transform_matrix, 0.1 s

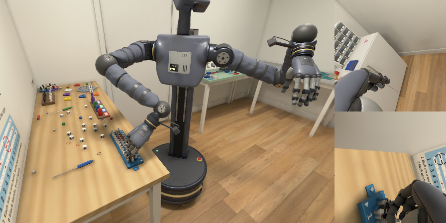R 538 -98 42, -7 -43 -90, 97 -24 4, 0, tips 17 41 107, 19 51 108, 7 44 68, -10 42 60, -21 40 55. L 390 460 320, 0 0 -100, -100 0 0, 96, tips 15 12 123, 21 -106 124, 4 -106 125, -13 -107 122, -28 -104 102. Base. Camera 1032 163 530, -86 -21 -47, -25 97 3
right matrix: 0.230 0.971 -0.069 0.538 0.871 -0.237 -0.431 -0.098 -0.435 0.039 -0.900 0.042; gripper: 0.000; thumb: 0.017 0.041 0.107; index: 0.019 0.051 0.108; middle: 0.007 0.044 0.068; ring: -0.010 0.042 0.060; little: -0.021 0.040 0.055
left matrix: 0.000 -1.000 0.000 0.390 -1.000 0.000 -0.001 0.460 0.001 0.000 -1.000 0.320; gripper: 0.096; thumb: 0.015 0.012 0.123; index: 0.021 -0.106 0.124; middle: 0.004 -0.106 0.125; ring: -0.013 -0.107 0.122; little: -0.028 -0.104 0.102
base: 0.000 0.000 0.000

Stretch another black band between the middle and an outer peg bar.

right matrix: 0.230 0.972 -0.046 0.538 0.901 -0.231 -0.366 -0.102 -0.367 0.043 -0.929 0.040; thumb: 0.018 0.044 0.105; index: 0.020 0.047 0.106; little: -0.021 0.040 0.054
left matrix: 0.000 -1.000 0.000 0.390 -1.000 0.000 -0.001 0.459 0.001 0.000 -1.000 0.320
